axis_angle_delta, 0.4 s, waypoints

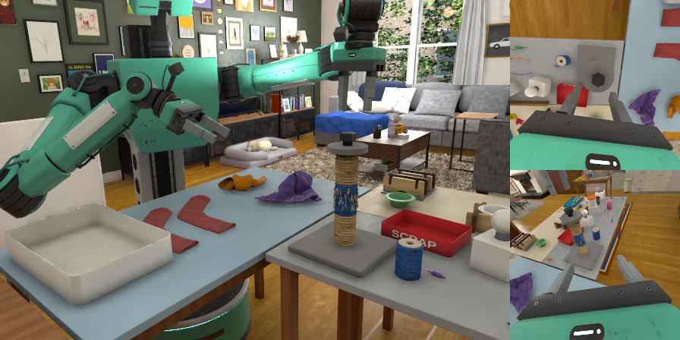R 577 -46 947, 62 62 -47, 71 -70 3, 84. L 721 232 1003, 1 -7 -100, -98 -19 0, 56. Base. Camera 1381 -404 1098, -84 47 -26, 50 87 -3

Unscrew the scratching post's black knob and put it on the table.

right position: 6.2 12.9 -4.8; rotation: 0.42 -0.21 0.88 10.0
left position: 0.0 0.0 0.0
base: 0.0 0.0 0.0
